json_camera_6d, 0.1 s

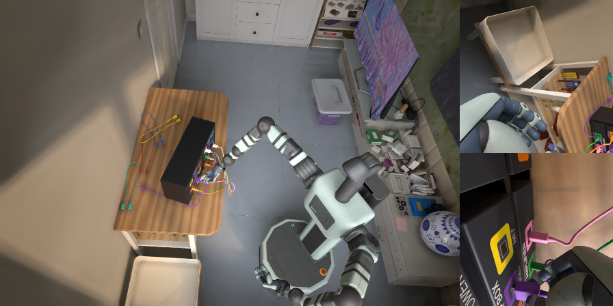R -169 149 1741, -91 32 -27, 1 65 76, 0, tips 5 37 101, 13 54 106, 5 38 53, -8 36 47. L 139 534 1421, -48 -78 39, 51 -61 -60, 24, tips 12 -21 104, 18 -58 106, 3 -57 105, -10 -58 102. Base. Camera 1658, 5 -55 -83
{"right": {"position": [-0.169, 0.149, 1.741], "rotation": [-0.418, -0.687, 0.594, 0.008, 0.652, 0.759], "gripper": 0.000, "thumb": [0.005, 0.037, 0.101], "index": [0.013, 0.054, 0.106], "middle": [0.005, 0.038, 0.053], "ring": [-0.008, 0.036, 0.047]}, "left": {"position": [0.139, 0.534, 1.421], "rotation": [-0.709, 0.091, -0.700, 0.513, -0.614, -0.600], "gripper": 0.024, "thumb": [0.012, -0.021, 0.104], "index": [0.018, -0.058, 0.106], "middle": [0.003, -0.057, 0.105], "ring": [-0.010, -0.058, 0.102]}, "base": [0.000, 0.000, 0.000]}

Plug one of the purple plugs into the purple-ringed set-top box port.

{"right": {"position": [-0.177, 0.143, 1.735], "rotation": [-0.415, -0.695, 0.588, -0.016, 0.651, 0.759], "gripper": 0.000, "thumb": [0.017, 0.065, 0.083], "index": [0.021, 0.014, 0.082], "middle": [0.005, 0.038, 0.053], "ring": [-0.008, 0.036, 0.047]}, "left": {"position": [0.138, 0.534, 1.422], "rotation": [-0.709, 0.092, -0.699, 0.512, -0.614, -0.600], "gripper": 0.024, "thumb": [0.013, -0.021, 0.104], "index": [0.018, -0.058, 0.106], "middle": [0.004, -0.057, 0.105], "ring": [-0.010, -0.058, 0.102]}, "base": [0.000, 0.000, 0.000]}
